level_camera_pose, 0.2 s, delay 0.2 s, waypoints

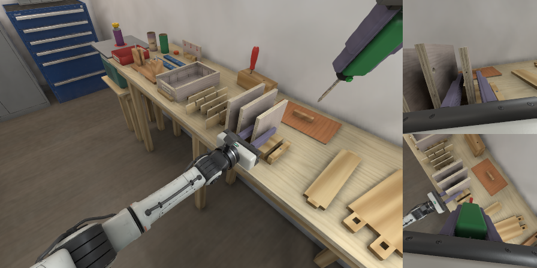R 281 146 346, 0 92 39, 100 0 -1, 42. L 212 414 472, 76 0 65, 65 0 -76, 34. Base. Head 0 43. Camera 497, 0 68 73, 100 0 0
R570537337500592539600500499042 L553603368576500565565500424034 B500500500 E500500

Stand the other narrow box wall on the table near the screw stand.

R570536336500592539600500499032 L553603368576500565565500424000 E501500
